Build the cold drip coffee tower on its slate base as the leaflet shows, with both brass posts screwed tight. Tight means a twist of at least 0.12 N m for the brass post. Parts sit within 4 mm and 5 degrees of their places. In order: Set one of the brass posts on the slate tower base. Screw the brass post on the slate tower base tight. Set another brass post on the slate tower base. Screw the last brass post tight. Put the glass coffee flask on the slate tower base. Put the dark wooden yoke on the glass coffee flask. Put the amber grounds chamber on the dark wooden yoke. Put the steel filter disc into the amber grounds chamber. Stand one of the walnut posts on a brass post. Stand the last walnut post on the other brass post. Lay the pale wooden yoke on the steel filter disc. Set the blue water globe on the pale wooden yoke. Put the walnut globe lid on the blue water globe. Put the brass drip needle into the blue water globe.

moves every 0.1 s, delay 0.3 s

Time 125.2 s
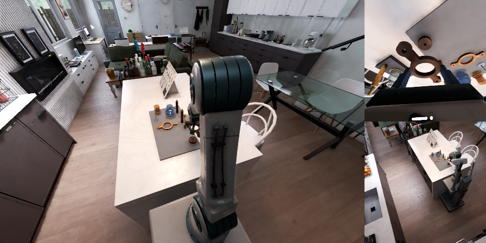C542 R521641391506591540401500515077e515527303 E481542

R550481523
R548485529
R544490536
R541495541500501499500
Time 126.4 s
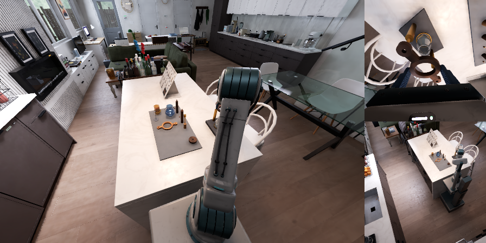C542 R571631425507591540401500517077e536538326 E481542

R500501500
hold
hold
hold
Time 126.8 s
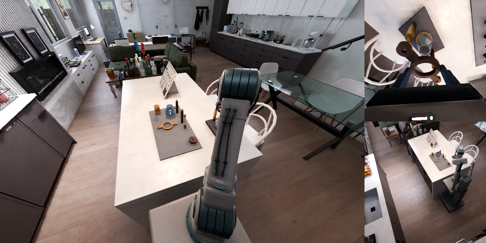C542 R571632425507591540401500517077e536539328 E481542

hold
R499504500
R499508500
R499510500500499500500
R500508500
R500509500
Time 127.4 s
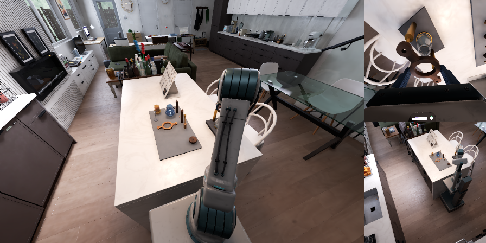C542 R571633425507591540401500517077e537540328 E481542

R500512500
R500516500
R499517501
R499517500
